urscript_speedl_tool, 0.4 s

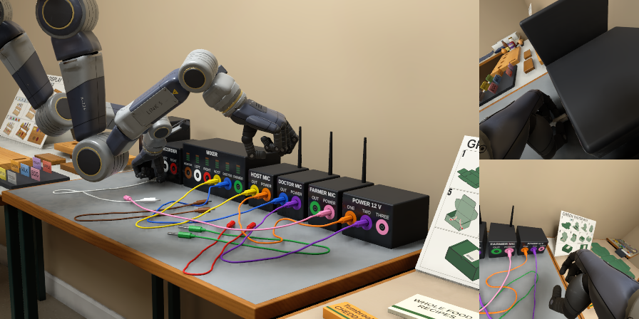R 66 294 1449, 16 97 19, 99 -14 -7, 12, tips 17 28 106, 17 66 107, 7 43 74, -10 40 66, -22 39 59. L -248 507 2138, 18 98 13, 61 0 -79, 0, tips 18 -35 105, 19 -57 107, 7 -44 71, -10 -40 63, -21 -39 57. Base. Camera 504, 0 20 98, 100 0 0

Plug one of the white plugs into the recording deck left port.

speedl(in_tool([0.000, 0.000, 0.000, 0.00, 0.00, 0.00]), a=5) # right
rq_move(222) # right
set_thumb([0.000, 0.000, 0.000]) # right
set_index([0.000, 0.000, 0.000]) # right
set_middle([0.000, 0.000, 0.000]) # right
set_ring([0.000, 0.000, 0.000]) # right
set_little([0.000, 0.000, 0.000]) # right
speedl(in_tool([0.006, 0.001, -0.051, -0.01, 0.00, 0.00]), a=5) # left
rq_move(255) # left
set_thumb([0.000, 0.000, 0.000]) # left
set_index([0.000, 0.000, 0.000]) # left
set_middle([0.000, 0.000, -0.007]) # left
set_ring([0.000, 0.000, -0.007]) # left
set_little([-0.001, -0.001, -0.006]) # left
set_base([0.000, 0.000, 0.000])
